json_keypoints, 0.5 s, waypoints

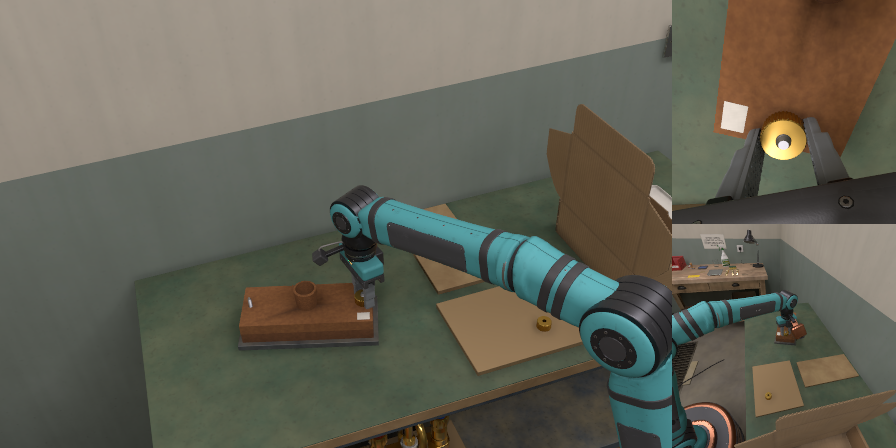R 765 162 80, 0 0 -100, 99 -12 0, 37. Base. Camera -184 754 1138, 69 -39 -61, -55 -83 -8
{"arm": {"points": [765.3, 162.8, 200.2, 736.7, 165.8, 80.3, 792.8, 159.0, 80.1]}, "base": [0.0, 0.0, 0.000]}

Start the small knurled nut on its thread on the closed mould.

{"arm": {"points": [764.8, 161.2, 220.8, 729.5, 165.6, 100.8, 800.5, 156.6, 100.9]}}
